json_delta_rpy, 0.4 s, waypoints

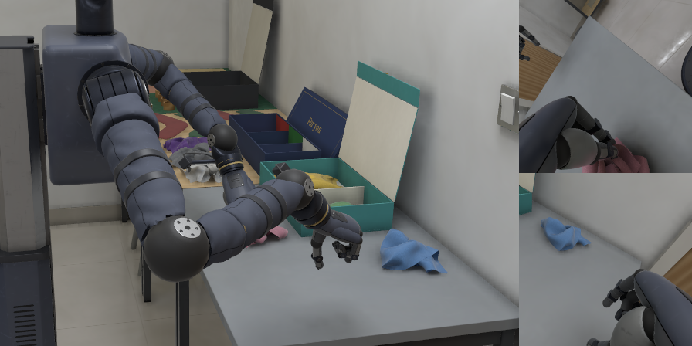R 473 -240 927, 6 26 -96, 99 9 8, 29, tips 15 16 125, 15 77 126, 6 43 74, -10 40 66, -21 39 59. L 384 152 841, 24 4 -97, 3 100 5, 0, tips 16 -41 126, 18 -54 126, 7 -44 65, -10 -41 58, -22 -41 52. Base. Camera -38 -1567 1556, 25 92 -31, 97 -25 2

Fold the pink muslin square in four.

{"right": {"position": {"x": 0.1, "y": 0.0, "z": 0.0}, "grip": 0.29, "thumb": {"thumb_x": 0.1, "thumb_y": 0.1, "thumb_z": 0.0}, "index": {"index_x": 0.2, "index_y": -0.8, "index_z": -0.1}, "middle": {"middle_x": 0.0, "middle_y": -0.2, "middle_z": -0.2}, "little": {"little_x": -0.6, "little_y": 0.1, "little_z": -0.3}}, "left": {"position": {"x": 0.0, "y": -0.1, "z": 2.4}, "rotation": {"roll": -0.3, "pitch": 0.2, "yaw": 0.0}, "thumb": {"thumb_x": 0.6, "thumb_y": -21.1, "thumb_z": -7.1}, "index": {"index_x": 1.8, "index_y": 18.6, "index_z": -6.8}, "middle": {"middle_x": 0.0, "middle_y": -1.0, "middle_z": -2.5}, "ring": {"ring_x": -0.6, "ring_y": -2.9, "ring_z": -2.0}, "little": {"little_x": -0.1, "little_y": -1.1, "little_z": -1.3}}}
